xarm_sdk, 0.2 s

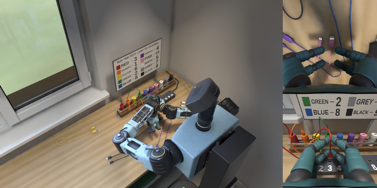R 571 -131 117, 98 -1 -22, -1 -100 1, 0, tips 18 -3 132, 19 8 132, -19 9 132, -19 -7 131. L 417 -23 41, 0 0 -100, 96 -27 0, 20, tips 19 18 109, 19 -18 109, -19 -18 109, -19 18 109. Base. Camera -286 624 1294, 56 -44 -70, -64 -77 -2
right.set_servo_cartesian([571.4, -131.1, 117.3, 177.1, -77.5, 2.3])
right.set_gripper_position(0)
right.move_thumb(18.3, -2.9, 131.7)
right.move_index(18.6, 7.5, 132.3)
right.move_middle(-18.6, 9.3, 131.6)
right.move_ring(-18.6, -7.2, 130.8)
left.set_servo_cartesian([417.1, -22.8, 40.7, -179.7, -0.2, 74.6])
left.set_gripper_position(150)
left.move_thumb(18.6, 17.5, 109.2)
left.move_index(18.6, -18.4, 109.0)
left.move_middle(-18.6, -18.2, 109.4)
left.move_ring(-18.6, 17.8, 109.3)
base.move(0.0, 0.0, 0.0)

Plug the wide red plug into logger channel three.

right.set_servo_cartesian([568.8, -129.2, 105.4, 177.4, -76.3, 0.0])
right.move_thumb(18.3, 10.1, 125.1)
right.move_index(18.6, -12.4, 122.6)
right.move_middle(-18.6, -8.7, 123.2)
right.move_ring(-18.6, 8.8, 123.4)
left.set_servo_cartesian([417.1, -22.7, 40.6, -179.7, -0.3, 74.6])
left.set_gripper_position(154)
left.move_thumb(18.6, 17.5, 109.3)
left.move_index(18.6, -18.6, 109.2)
left.move_middle(-18.6, -18.2, 109.3)
left.move_ring(-18.6, 17.2, 108.8)
base.move(0.1, 0.1, 0.0)
